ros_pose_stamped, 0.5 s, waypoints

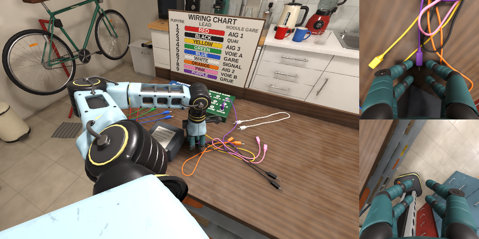R 395 -285 196, 0 0 -100, -23 -97 0, 25, tips 19 -20 131, 19 20 131, -19 20 131, -19 -20 131. L 303 428 15, 0 0 -100, -28 -96 0, 23, tips 19 20 131, 19 -20 131, -19 -20 131, -19 20 131. Base. Head 66 44. Camera 84 76 531, 29 66 -69, 92 -40 0
right_pose: {position: {x: 0.3950, y: -0.2852, z: 0.1955}, orientation: {x: -0.993, y: 0.115, z: 0.000, w: 0.000}}
right_gripper: {position: 0.0246}
right_thumb: {thumb_x: 0.0185, thumb_y: -0.0204, thumb_z: 0.1309}
right_index: {index_x: 0.0186, index_y: 0.0203, index_z: 0.1307}
right_middle: {middle_x: -0.0186, middle_y: 0.0204, middle_z: 0.1309}
right_ring: {ring_x: -0.0186, ring_y: -0.0204, ring_z: 0.1309}
left_pose: {position: {x: 0.3032, y: 0.4281, z: 0.0150}, orientation: {x: -0.990, y: 0.140, z: -0.001, w: 0.000}}
left_gripper: {position: 0.0233}
left_thumb: {thumb_x: 0.0186, thumb_y: 0.0198, thumb_z: 0.1312}
left_index: {index_x: 0.0186, index_y: -0.0196, index_z: 0.1312}
left_middle: {middle_x: -0.0186, middle_y: -0.0196, middle_z: 0.1312}
left_ring: {ring_x: -0.0186, ring_y: 0.0200, ring_z: 0.1311}
base: {forward: 0.0000, left: 0.0000, turn_left: 0.000}
head: {pan: 1.156, tilt: 0.760}

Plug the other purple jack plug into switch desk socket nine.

right_pose: {position: {x: 0.3961, y: -0.2851, z: 0.1951}, orientation: {x: -0.993, y: 0.115, z: 0.000, w: 0.000}}
right_gripper: {position: 0.0245}
right_thumb: {thumb_x: 0.0185, thumb_y: -0.0209, thumb_z: 0.1307}
right_index: {index_x: 0.0186, index_y: 0.0210, index_z: 0.1305}
right_middle: {middle_x: -0.0186, middle_y: 0.0208, middle_z: 0.1308}
right_ring: {ring_x: -0.0186, ring_y: -0.0209, ring_z: 0.1308}
left_pose: {position: {x: 0.3524, y: 0.4138, z: 0.0138}, orientation: {x: -0.990, y: 0.140, z: -0.001, w: 0.000}}
left_gripper: {position: 0.0251}
left_thumb: {thumb_x: 0.0186, thumb_y: 0.0198, thumb_z: 0.1315}
left_index: {index_x: 0.0186, index_y: -0.0200, index_z: 0.1313}
left_middle: {middle_x: -0.0186, middle_y: -0.0200, middle_z: 0.1313}
left_ring: {ring_x: -0.0186, ring_y: 0.0198, ring_z: 0.1313}
base: {forward: -0.0001, left: 0.0000, turn_left: 0.000}
head: {pan: 1.154, tilt: 0.760}
